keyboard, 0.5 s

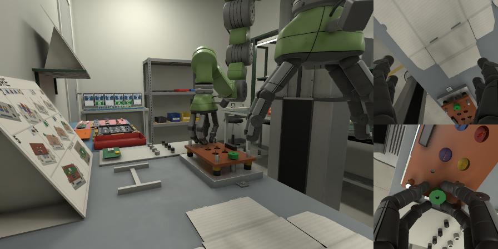R 56 157 666, 0 100 -1, -65 -1 -76, 16, tips 18 -16 147, 18 16 146, -18 15 146, -18 -15 146. L 164 55 272, 0 100 0, -98 0 19, 126, tips 18 74 147, 18 -74 147, -18 -74 147, -18 74 147. Base. Camera 228, 0 16 99, 100 1 0

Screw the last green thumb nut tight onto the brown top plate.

R> a1 q64 z4 thumb 0 1 -1 index 0 -1 0 middle 0 -2 0 ring 0 2 0
